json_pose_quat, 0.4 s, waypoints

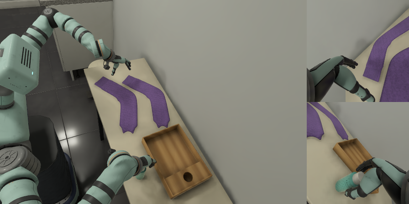R 530 -343 901, 0 0 -100, 99 14 0, 54, tips 13 6 104, 17 73 105, 3 73 105. L 620 192 909, 7 1 -100, -99 -13 -7, 81, tips 13 10 103, 18 -89 104, 3 -90 105. Base. Camera 352 -586 1690, 35 52 -78, 91 -40 14
{"right": {"position": [0.530, -0.343, 0.901], "rotation": [0.001, 0.655, 0.755, -0.002], "gripper": 0.054, "thumb": [0.013, 0.006, 0.104], "index": [0.017, 0.073, 0.105], "middle": [0.003, 0.073, 0.105]}, "left": {"position": [0.620, 0.192, 0.909], "rotation": [0.027, -0.750, 0.660, -0.026], "gripper": 0.081, "thumb": [0.013, 0.010, 0.103], "index": [0.018, -0.089, 0.104], "middle": [0.003, -0.090, 0.105]}, "base": [0.000, 0.000, 0.000]}

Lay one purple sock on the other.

{"right": {"position": [0.547, -0.329, 0.951], "rotation": [0.002, 0.655, 0.755, -0.002], "gripper": 0.055, "thumb": [0.013, 0.006, 0.105]}, "left": {"position": [0.620, 0.192, 0.908]}, "base": [0.000, 0.000, 0.001]}
